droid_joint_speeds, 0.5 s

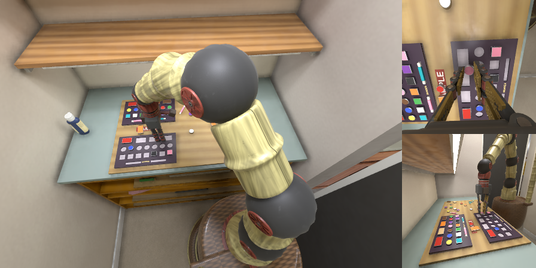R joints -25 11 27 95 -1 46 -54, 529 233 69, 1 -1 -100, -98 18 -1, 23. Torso joints 148. Camera 44 175 776, 52 -15 -84, -28 -96 0

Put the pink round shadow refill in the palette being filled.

[-0.22, 0.11, -0.01, -0.11, 0.00, 0.01, 0.22, 0.87, 0.000]
